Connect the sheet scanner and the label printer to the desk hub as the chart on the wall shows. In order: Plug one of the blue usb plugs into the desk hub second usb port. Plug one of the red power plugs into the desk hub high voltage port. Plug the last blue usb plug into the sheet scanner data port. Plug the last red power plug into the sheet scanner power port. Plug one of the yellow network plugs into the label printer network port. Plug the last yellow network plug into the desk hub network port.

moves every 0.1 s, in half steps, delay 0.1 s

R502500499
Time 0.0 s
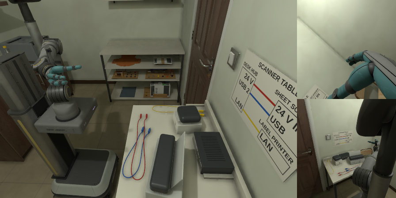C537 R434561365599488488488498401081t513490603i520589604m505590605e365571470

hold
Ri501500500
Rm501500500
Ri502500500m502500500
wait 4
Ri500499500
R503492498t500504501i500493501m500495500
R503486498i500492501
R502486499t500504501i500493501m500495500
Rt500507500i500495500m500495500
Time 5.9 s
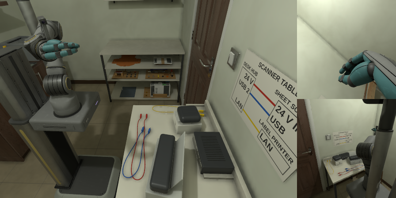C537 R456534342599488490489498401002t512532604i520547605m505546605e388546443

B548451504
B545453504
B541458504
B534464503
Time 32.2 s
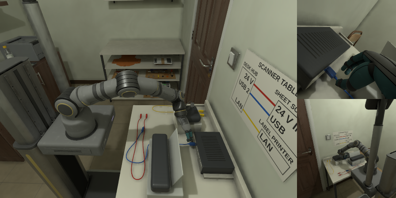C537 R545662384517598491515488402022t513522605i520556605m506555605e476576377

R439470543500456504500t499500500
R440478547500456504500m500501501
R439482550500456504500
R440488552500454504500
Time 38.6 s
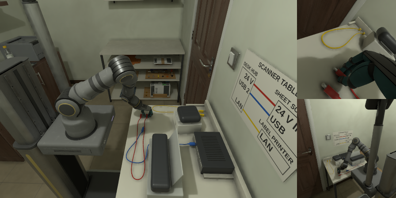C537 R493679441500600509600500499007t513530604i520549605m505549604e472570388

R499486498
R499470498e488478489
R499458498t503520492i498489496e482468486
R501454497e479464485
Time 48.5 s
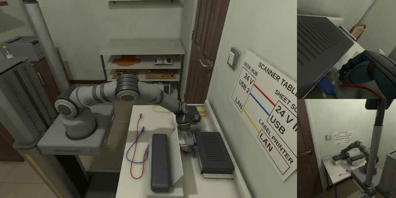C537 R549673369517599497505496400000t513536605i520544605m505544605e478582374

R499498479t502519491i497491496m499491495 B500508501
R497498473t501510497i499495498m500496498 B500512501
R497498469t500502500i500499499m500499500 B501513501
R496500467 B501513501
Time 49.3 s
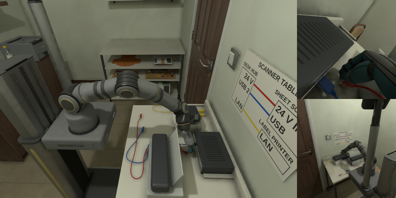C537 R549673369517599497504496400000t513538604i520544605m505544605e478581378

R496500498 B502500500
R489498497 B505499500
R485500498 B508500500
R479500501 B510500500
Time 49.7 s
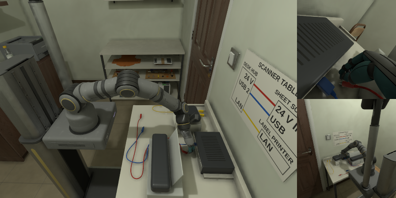C537 R549673369517599497504496400000t512538604i520544605m504544605e479580378

R473500502 B511500500
R469500500t501503499m501498499 B513500500
R467500499 B515500500
R465500500 B516500500
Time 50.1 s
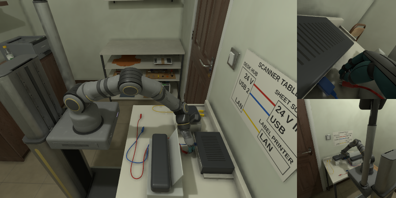C537 R549673369517598497504496400000t513538604i520544605m505544605e482576377

R465500500t500503499 B517500500
R462498500 B517500500
R463500502 B517500500
R463500502 B516500500
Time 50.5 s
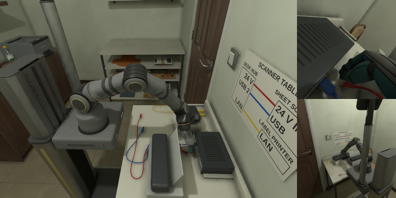C537 R549673369517598497505496400000t513538604i520544605m506544605e487572376

R465500500i499497500 B515500500
R469498500 B513500500
R471498499 B511500500
R477498500m499499500 B510500500
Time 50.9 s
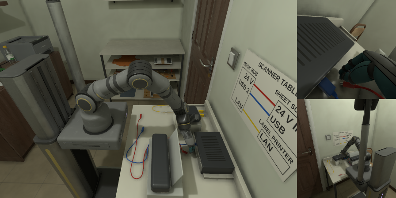C537 R549673369517599497504496400000t513538604i520544606m506544605e491569376

R481500500t500503499 B508500500
R488500500 B505500500
hold
Rm500498499
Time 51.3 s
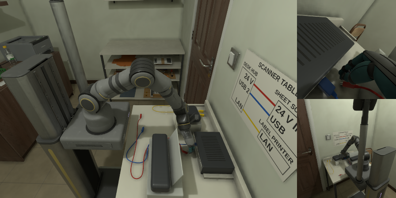C537 R549673369517599496504496400000t513538604i520544606m505544605e492568376

hold
R500500500
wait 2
R499492498500498514500t501502499i500499499m500499499
R498488497502496529500t500496500i500503500m501504500
R498484497502494541500t500488500i501510500m501510500
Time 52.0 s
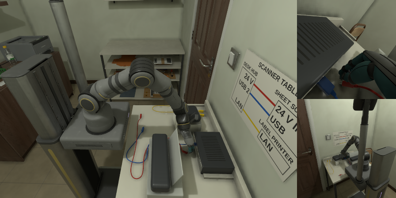C537 R548673369513599496505496400000t513537604i520544606m505544605e492568375

R496488498503494543500t500486500i501513500m500512500
R494492499503494543500i500510500
R494494499503496543500
R496496498503494543500
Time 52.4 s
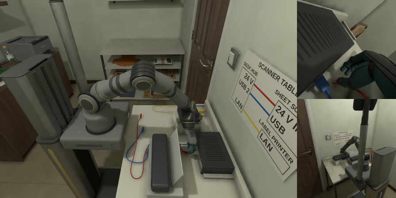C537 R547671369487599498509499400019t513524604i520556606m505555605e494572374

R496498498503494543500
R494500499503494543500t500499501
R496502500501494544500
R496506498501494544500
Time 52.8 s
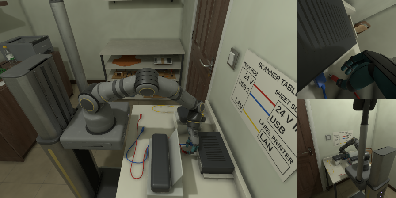C537 R545670369462592499512504401021t513522604i520556606m505556605e498580375

R494512499502494541500
R493520497501496528500
R491526501
R493526500499500503500
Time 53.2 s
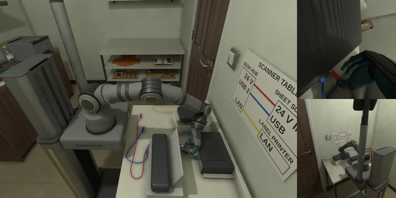C537 R544672369442582499514508401022t513522605i520556606m505556605e501589377

R493520500
R496514498
hold
R499504498
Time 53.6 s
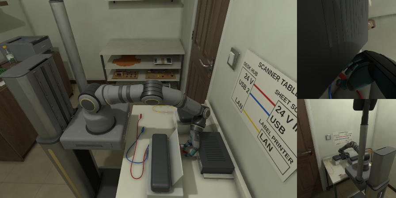C537 R543676369442581498514508401022t513522605i520556606m505556605e501590377

hold
Rt500506500i500494500m500496501
hold
Rt500506499i500493499m500495500
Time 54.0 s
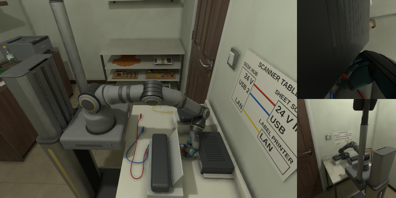C537 R542676369442581498514508401015t513526605i520552606m505554606e501590377

Rt500506500i500493500m500494500
Rt500505500i500494500m500494500
Rt500500499i500500499m500495500
Rt501507497i499496498m500498498
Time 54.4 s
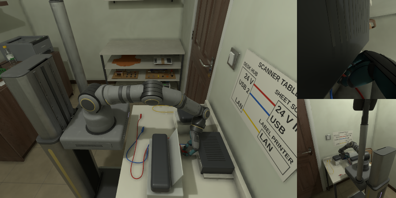C537 R542676369442581498514508401009t512527605i521548606m505549606e501590377

Rt502516494i498493497m500495496
Rt503523491i498489496m500492495
Rt502523491i497488495m500491495
R502496499
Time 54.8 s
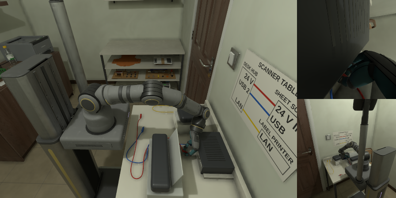C537 R542676369442581498514508401006t513530604i520548605m506549605e501590377

R504488500
R507478500502504492500t503521491
R510470501505508481500
R513464502506516468500
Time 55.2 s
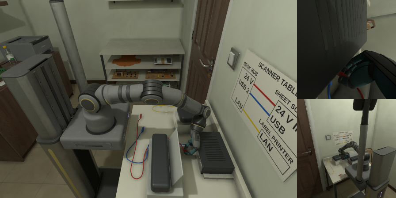C537 R544673369446584500512508401006t512530604i519548605m506549605e501587376

R515462505506520464500
R513468506504518469500
R508482505503510482500
R503492501502504492500
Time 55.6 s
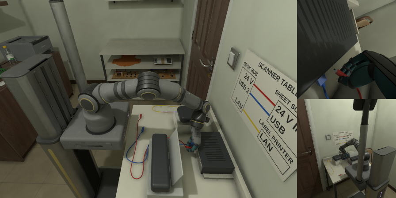C537 R547668370463592507504509400006t512530604i519548605m506549605e497579373

hold
hold
hold
R501496502500504496500
R500494504500508488500
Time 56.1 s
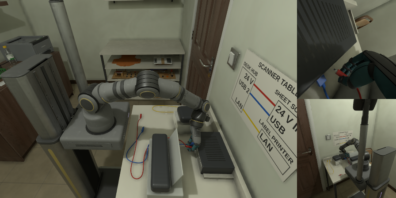C537 R547668370464593508504510401006t512530604i519548605m506549605e497578373

R500488507499514479500
R499486510498518473500
R500482514498520471500
R499484517499522468500
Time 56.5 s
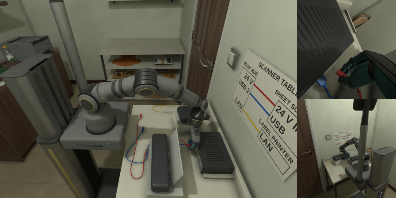C537 R547666372476597509496508400006t512530604i519548605m506549605e495573373

R498484520501524467500
R499486522501526467500
R499490524501526467500
R498494527502526468500t504521491i499489496m498490495
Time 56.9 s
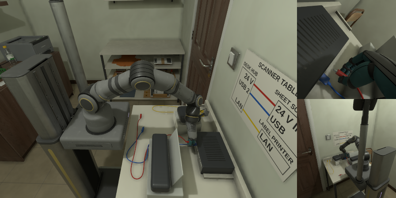C537 R548664375498599511484510402006t512530604i519548605m506549605e492567373

R496498528499526468500
R495504526500526469500
R494512513498522471500
R491518496496516474500
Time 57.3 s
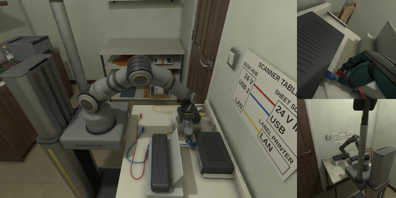C537 R548664380519598509471514406006t513530604i521548606m505549605e490564376

R490518480494508483500
R491514475492502491500
R496506479m500491496
hold
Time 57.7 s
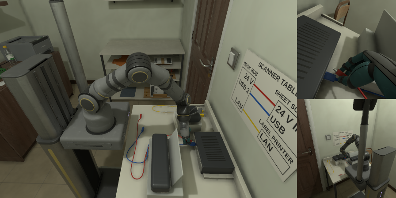C537 R547667377529596504467514407006t513530604i521548606m505549605e490563377

hold
hold
hold
R500502493495496503500
R499504484489490509500
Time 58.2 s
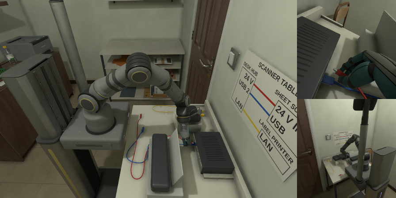C537 R547667376529596504468513406006t513530604i521548606m505549605e490563377

R500510474483482511500
R502518468477478509500
R503526470478476502500
R507530477482478497500
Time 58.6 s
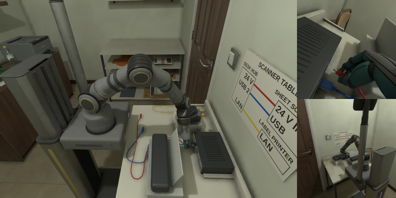C537 R547669372524597496477502403006t513530604i521548606m505549605e492566378

R510528486489482493500
R514520492494490494500
R510512496
R505504497499498498500
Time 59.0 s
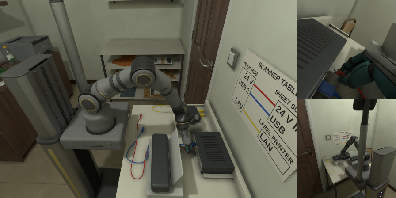C537 R549674369527596492487495401006t513530604i521548606m505549605e494569380

hold
hold
hold
R502498499
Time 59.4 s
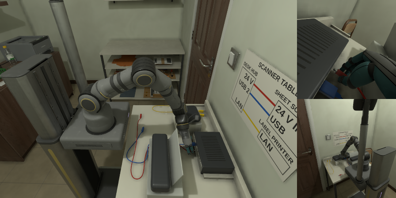C537 R549674369528596492487495401006t513530604i521548606m505549605e494569380

R503498498502500499500
R504498500
R504498500
R506498499
R506498499
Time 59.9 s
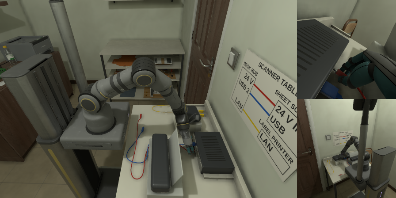C537 R550674369528596492487496401006t513530604i521549606m505549605e494569380

R509500499
R509500499
hold
hold
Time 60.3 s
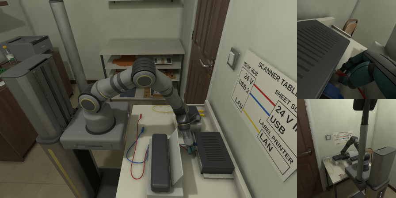C537 R550674369528596492487496401006t512530604i521548606m505549605e494570379

hold
R506496499501500509500
R509492499502500518500
R511494498
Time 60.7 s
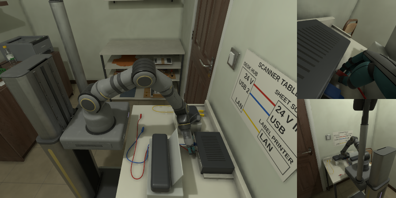C537 R551674369523597493487496401006t512530604i521548606m505549605e494570379

R512496500501500509500t505520492i497488495m499490495
R512498500
R514498500
R514498500
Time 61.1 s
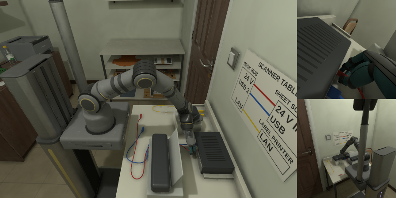C537 R551673369519598493487495401006t511530604i521548605m504549605e495571379

R516498499
R514498500t507521492
R514498500
hold
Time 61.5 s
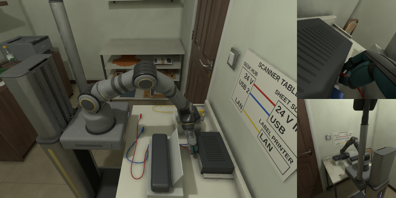C537 R553673369519598493487495401006t511530604i521548605m504549605e495572379

hold
hold
R501498502
R491498501t508521491
R489498502
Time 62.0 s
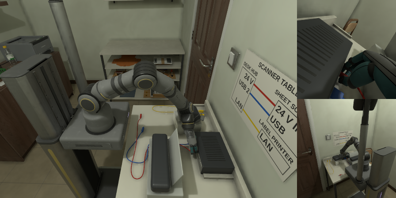C537 R552673369519598493487495401006t512530604i521548605m504549605e495571379

hold
hold
hold
R499500498t503516494i497490497m500493497
